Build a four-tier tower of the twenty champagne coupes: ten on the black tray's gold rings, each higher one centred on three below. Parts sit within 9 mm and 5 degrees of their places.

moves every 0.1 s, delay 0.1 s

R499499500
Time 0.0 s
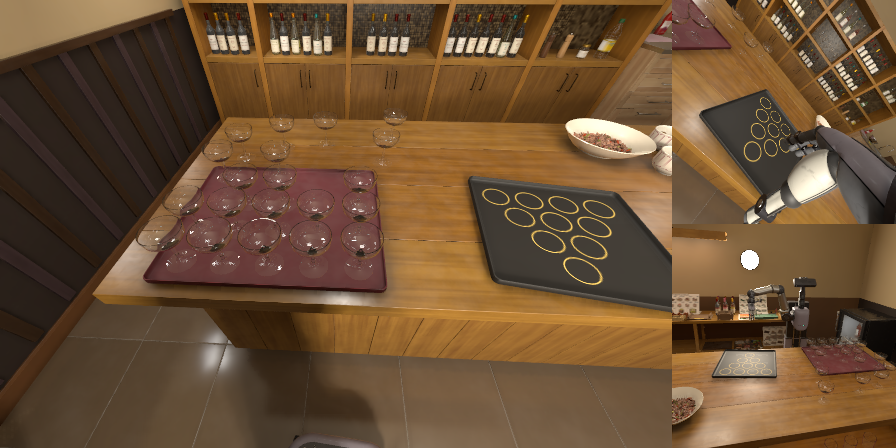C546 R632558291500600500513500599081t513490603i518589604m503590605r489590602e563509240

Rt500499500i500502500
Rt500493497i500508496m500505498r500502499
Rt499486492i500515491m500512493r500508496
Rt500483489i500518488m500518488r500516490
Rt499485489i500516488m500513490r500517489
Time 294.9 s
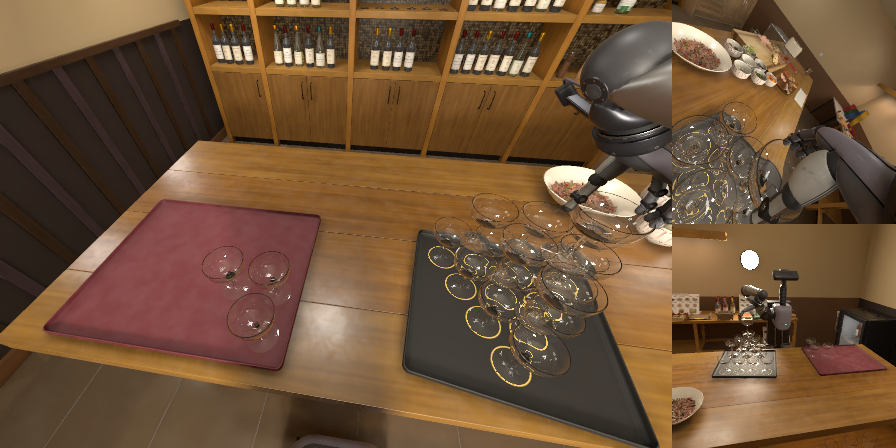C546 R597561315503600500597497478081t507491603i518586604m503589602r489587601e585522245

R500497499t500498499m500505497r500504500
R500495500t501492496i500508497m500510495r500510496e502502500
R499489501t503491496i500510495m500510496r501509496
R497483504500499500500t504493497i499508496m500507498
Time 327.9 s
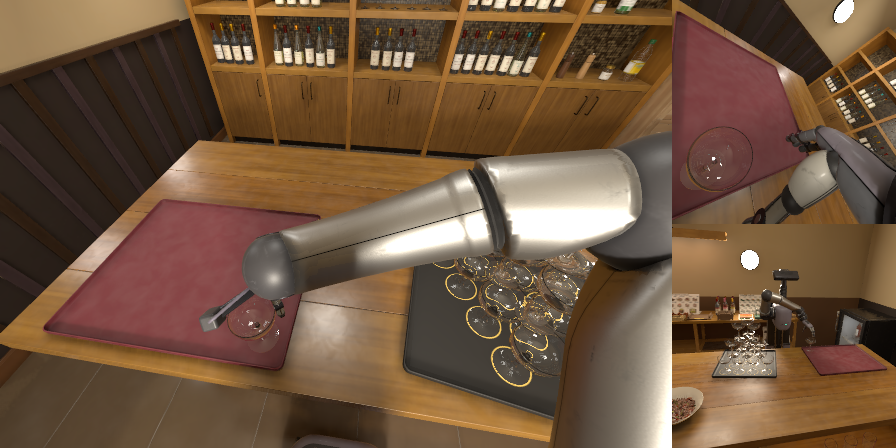C546 R471601306500600500453500588081t513481599i518594602m503598601r489598598e553526277

R467521479500486501500e473510511
R480513487
R491506493500496500500
R497502497500498500500
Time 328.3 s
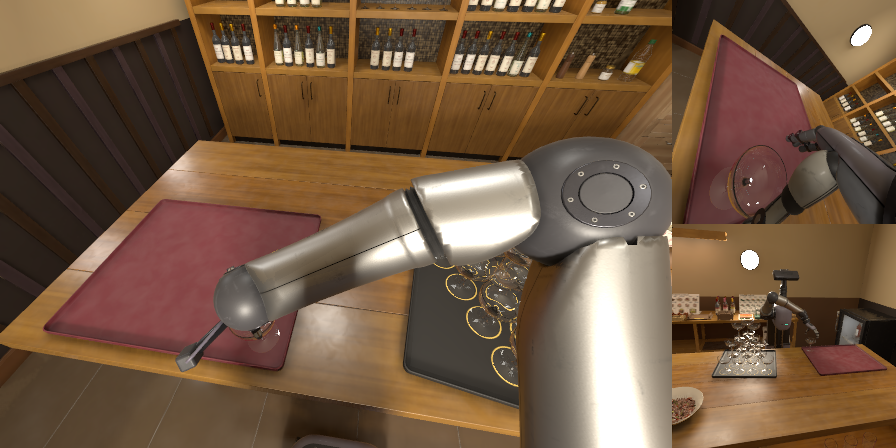C546 R460608300500600500441500581081t513481599i518594602m503598601r489598598e543530282

hold
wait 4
R501500500
hold
hold
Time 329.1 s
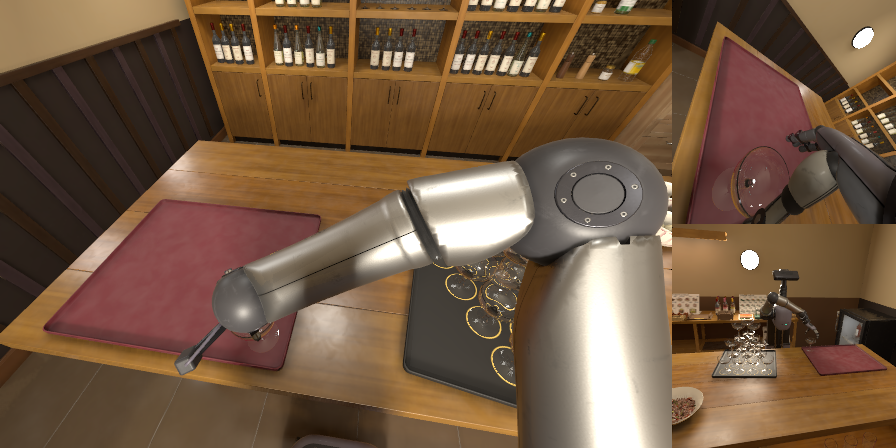C546 R460608300500600500440500580081t513481599i518594602m503598601r489598598e542530282

R500500500
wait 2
R500503500
R500507500
R500515500
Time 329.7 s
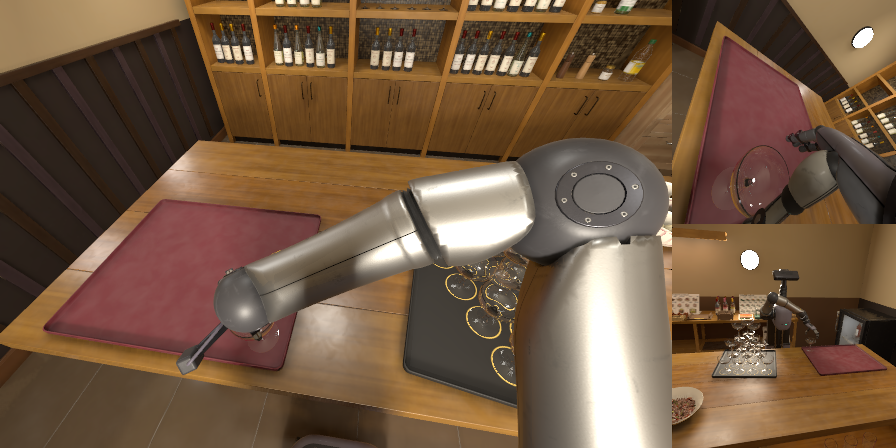C546 R461609300500600500440500580081t513481599i518594602m503598601r489598598e543530282

R499520500
R499521500
R499518499
hold
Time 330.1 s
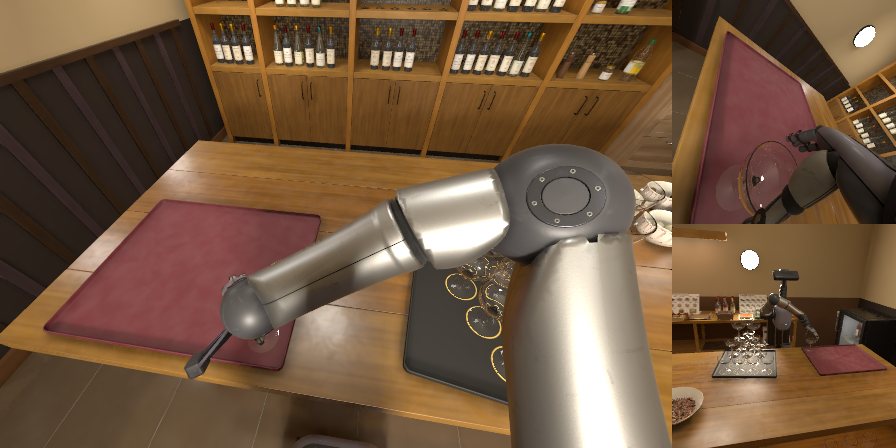C546 R461615300500600500440500580081t513481599i518594602m503598601r489598598e540533284

hold
hold
R500500500
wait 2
Rt501502501i500499500m500495501r500495502
Rt500508503i501497501r499495502
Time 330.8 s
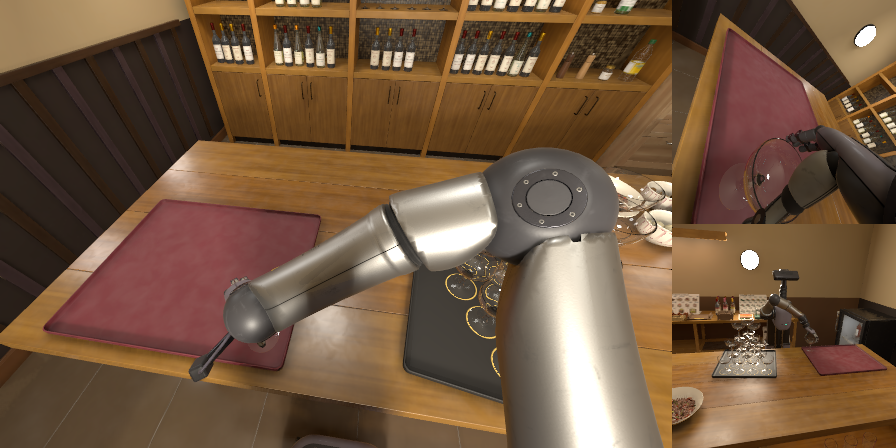C546 R461616300500600500440500580081t513481599i518594602m503598601r489598598e540533284

Rt498505502m500495501r499495502
Rt497507503i500501500m500495501r499495502
Rt496510503i500501500m500495501r500495502
Rt497510503i500502499m500495501r500495501
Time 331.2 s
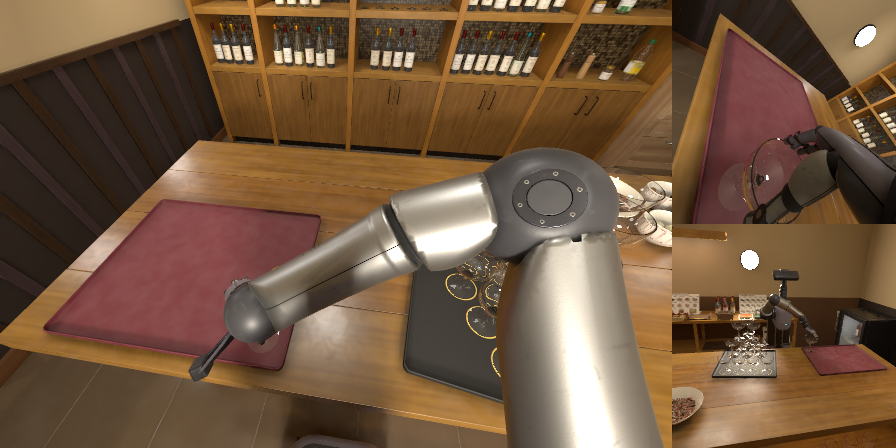C546 R461616300500600500440500580081t511487601i518589604m503592602r488592600e540533284

Rt497510503i501500500m500495501r500495501
Rt497510502i500498501m500495501r500495501
Rt499510502i500495501r500495501
Rt500513502i500496501r501495501
Rt501512502
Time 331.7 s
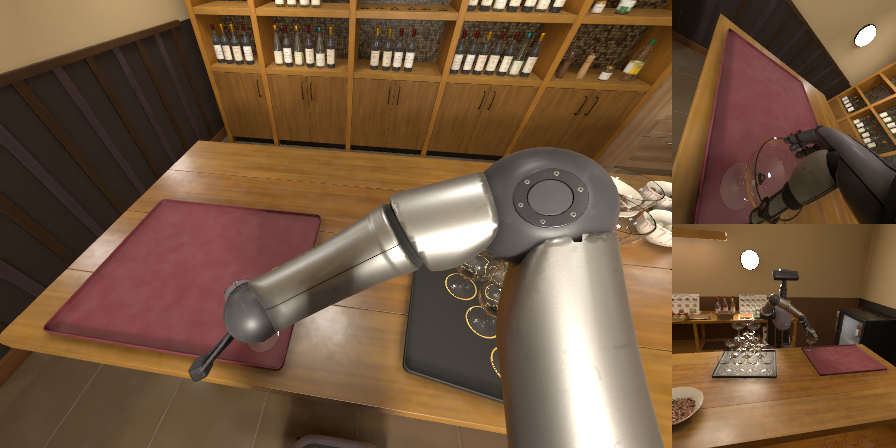C546 R461616300500600500440500580081t508492603i519590604m503588603r488587602e540533284

Rt501512502i499495501
Rm500495500
hold
R499496500
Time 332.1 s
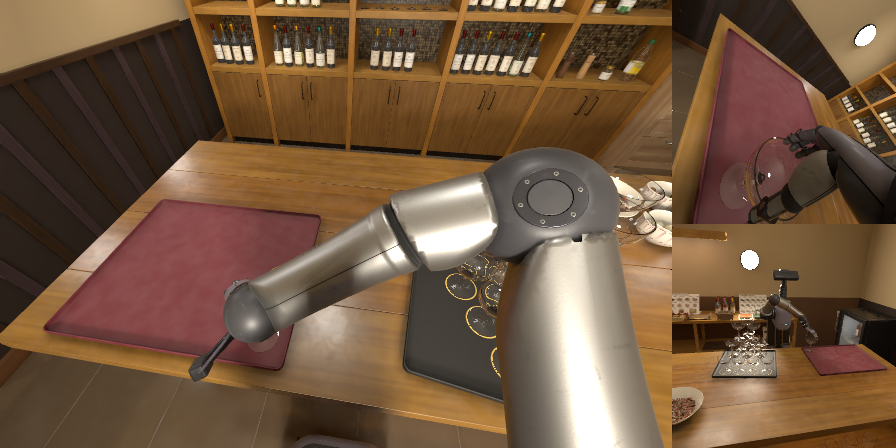C546 R461616300500600500440500580081t510493604i518587604m503588603r489586602e540533284

R500489500
R503478504500502500500
R508468510500505500500e517488491
R517460519500510500500e524487488
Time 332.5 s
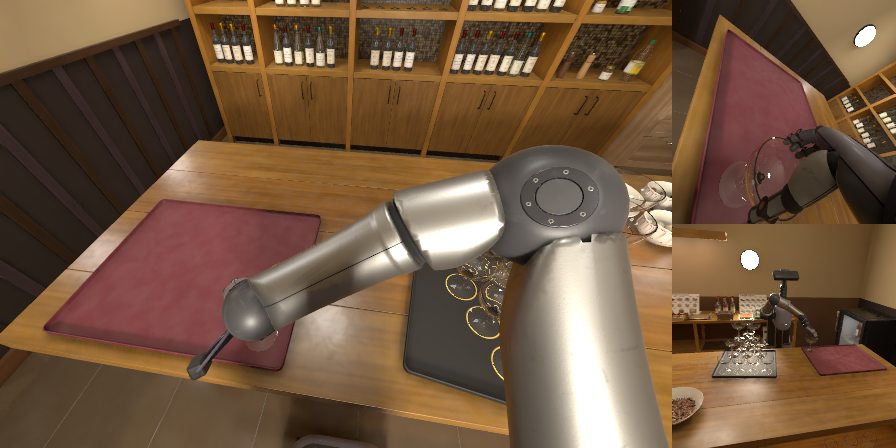C546 R461614300500600500440500580081t510493604i518587604m503588603r489586602e541532283

R528455529500516500500e530487486
R537453537500520500500e533487484
R543453541500523500500e533488484
R547455540500524500500e532490483
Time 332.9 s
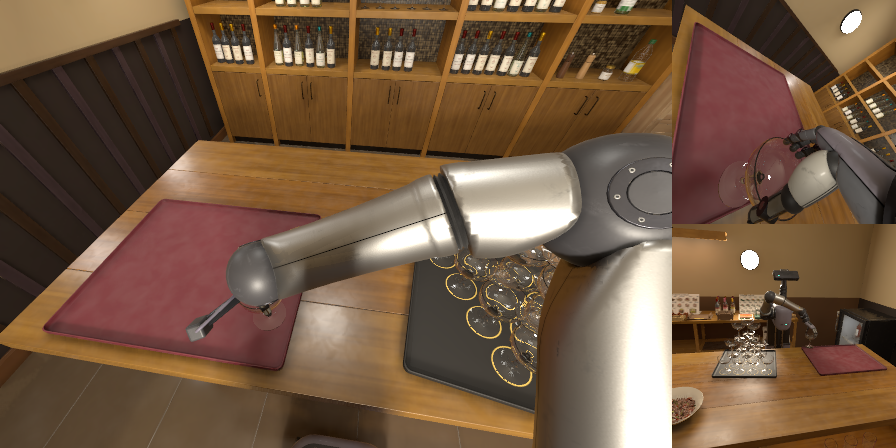C546 R468601308500600500452500588081t510493604i518587604m503588603r489586602e549528279

R549455539500524500500e530492483
R551456537500524500500e528493483
R553456535500524499500e525493483
R554456532500524499500e523494483
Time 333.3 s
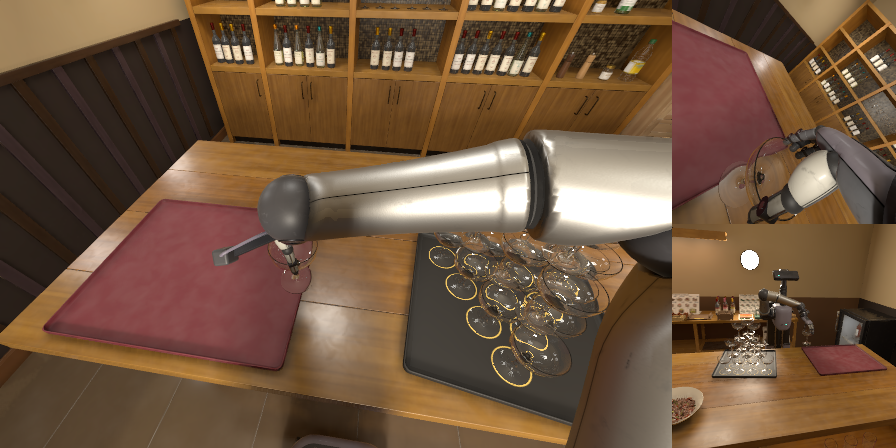C546 R483587320499600500476500597081t510493604i518587604m503588603r489586602e559525274

R556456529500524499500e520494483
R557456527500524500500e518495483
R558455524500524500500e516495484
R559455522501524500500e514495485
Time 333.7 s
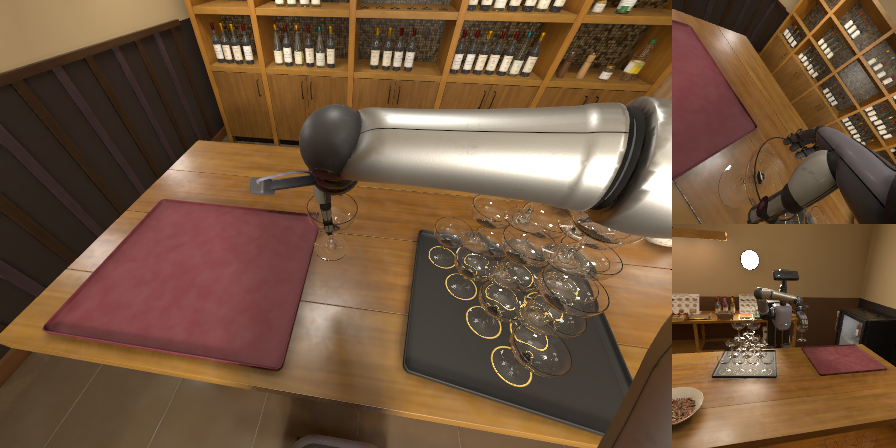C546 R503572331500600500506500600081t510493604i518587604m503588603r489586602e567523267

R560456519500524499500e512495486
R561456516500524499500e509495487
R562456513500524499500e507496488
R562456510500524499500e505496488
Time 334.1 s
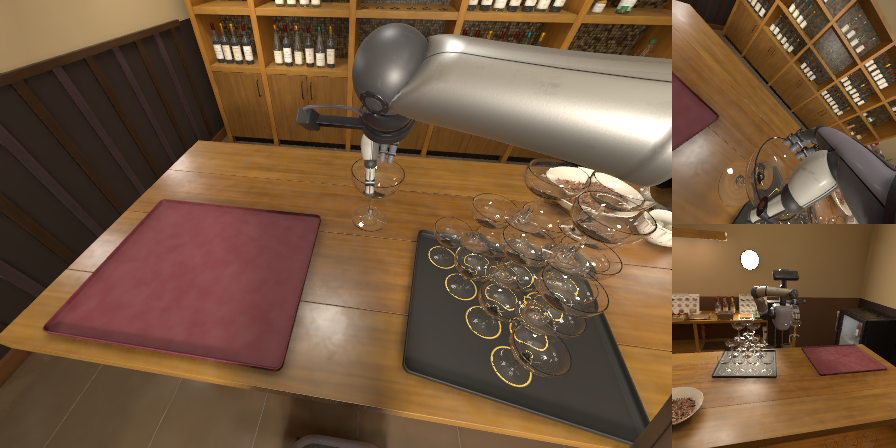C546 R522558338500600500531500595081t510493604i518587604m503588603r489586602e571522263

R562456507500524499500e503496490
R562456504500524499500e502495491
R562455502501524500500e500495493
R563456499501524500500e498495495
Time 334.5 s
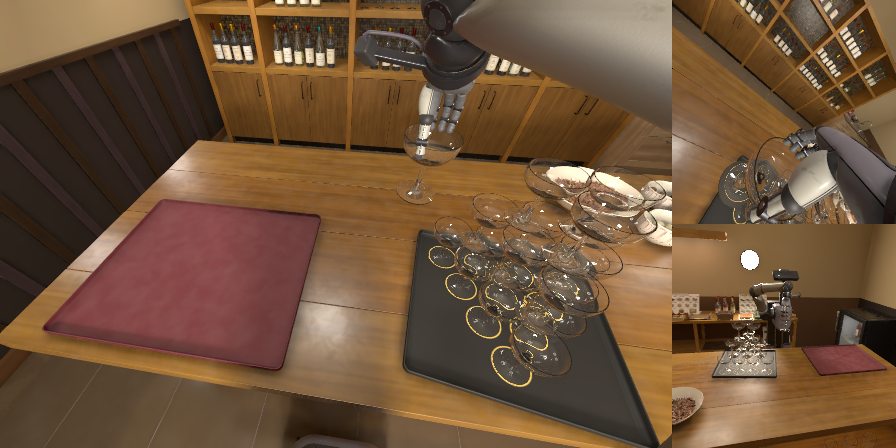C546 R539546340500600500552500585081t510493604i518587604m503588603r489586602e572521261

R563456496500524499500e495495496
R564461493500524499500e496497498
R566469489500524499500
R568477485500524499500
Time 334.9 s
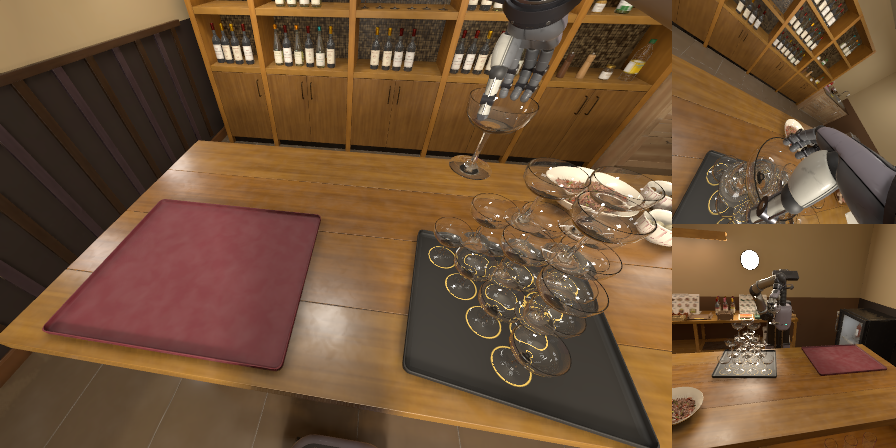C546 R562532339500600500574500567081t510493604i518587604m503588603r489586602e571519259

R571484481500524499500
R571487478500524499500
R568489475500523499500e513504494
R559490475500521499500
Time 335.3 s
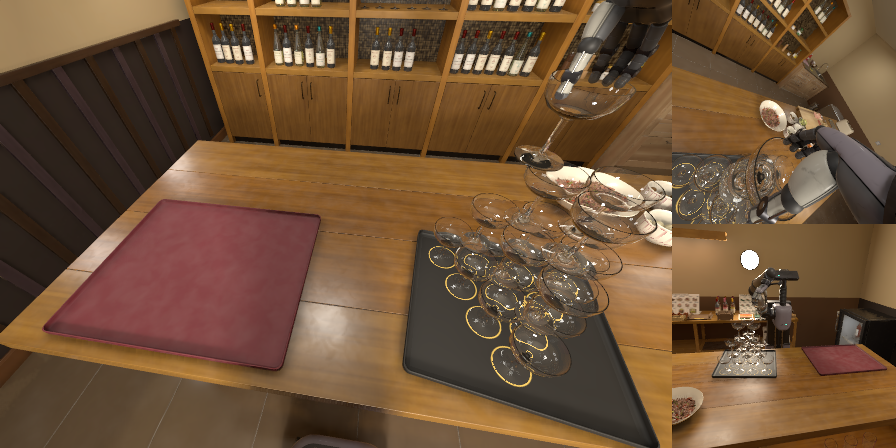C546 R585526334500600500589500545081t510493604i518587604m503588603r489586602e574520257

R547492478500517500500
R531495484500512500500
R517496490
hold
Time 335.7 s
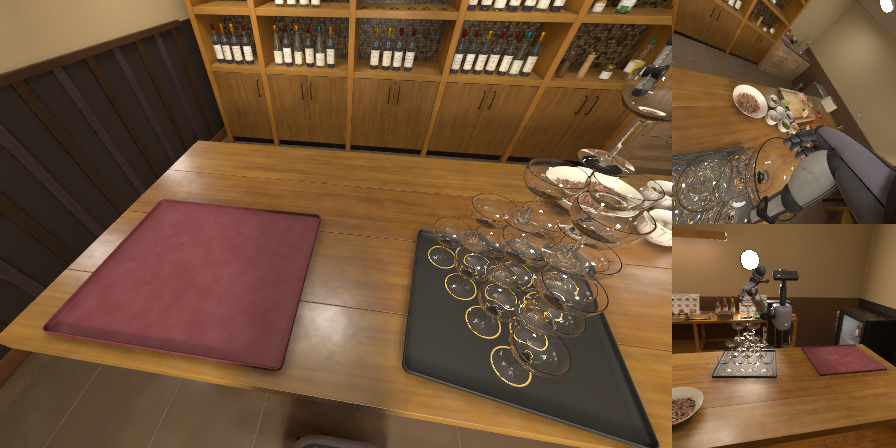C546 R599524328500600500596500529081t510493604i518587604m503588603r489586602e576521256

hold
hold
hold
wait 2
R497499499
